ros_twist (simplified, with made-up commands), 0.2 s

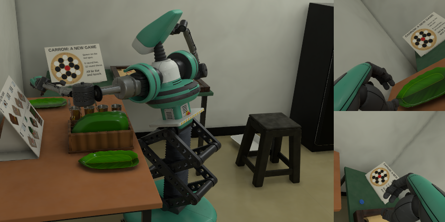R 366 -329 355, 46 7 -89, 87 16 46, 18, tips 15 30 125, 24 63 125, 6 63 125, -10 41 66, -22 39 60. L 668 324 146, 51 -31 -81, -69 42 -59, 27, tips 15 -26 124, 24 -68 125, 6 -68 125, -10 -40 66, -21 -39 60. Base. Camera -925 1646 816, 48 -80 -36, -85 -52 4

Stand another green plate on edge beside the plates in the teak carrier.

right_twist: {linear: {x: 0.000, y: 0.000, z: 0.000}, angular: {x: 0.00, y: 0.00, z: 0.00}}
right_gripper: {position: 0.018}
right_thumb: {thumb_x: 0.000, thumb_y: 0.000, thumb_z: 0.000}
right_index: {index_x: 0.000, index_y: 0.000, index_z: 0.000}
right_middle: {middle_x: 0.000, middle_y: 0.000, middle_z: 0.000}
right_ring: {ring_x: 0.000, ring_y: 0.000, ring_z: 0.000}
right_little: {little_x: 0.000, little_y: 0.000, little_z: 0.000}
left_twist: {linear: {x: 0.149, y: -0.141, z: -0.179}, angular: {x: 0.44, y: 0.66, z: -0.35}}
left_gripper: {position: 0.027}
left_thumb: {thumb_x: 0.000, thumb_y: 0.000, thumb_z: 0.000}
left_index: {index_x: 0.000, index_y: 0.000, index_z: 0.000}
left_middle: {middle_x: 0.000, middle_y: 0.000, middle_z: 0.000}
left_ring: {ring_x: 0.000, ring_y: 0.000, ring_z: 0.000}
left_little: {little_x: 0.000, little_y: 0.000, little_z: 0.000}
cmd_vel: {linear: {x: 0.000, y: 0.000}, angular: {z: 0.00}}
